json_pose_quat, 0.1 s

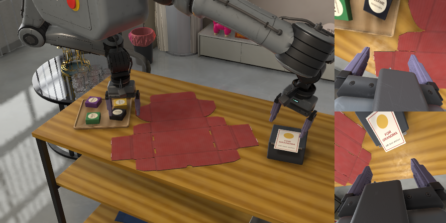R 372 -420 183, -5 19 -98, 9 -98 -19, 94. L 178 146 93, 0 0 -100, 67 -74 0, 94. Base. Camera -628 -902 933, 59 60 -54, 69 -72 -4
{"right": {"position": [0.372, -0.420, 0.183], "rotation": [0.095, -0.994, -0.047, 0.022], "gripper": 0.094}, "left": {"position": [0.178, 0.146, 0.093], "rotation": [0.001, 0.933, 0.359, -0.001], "gripper": 0.094}, "base": [0.000, 0.000, 0.000]}

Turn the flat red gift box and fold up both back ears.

{"right": {"position": [0.384, -0.351, 0.155], "rotation": [0.132, -0.987, -0.091, 0.032]}, "left": {"position": [0.179, 0.147, 0.093], "rotation": [0.002, 0.933, 0.359, -0.001]}}
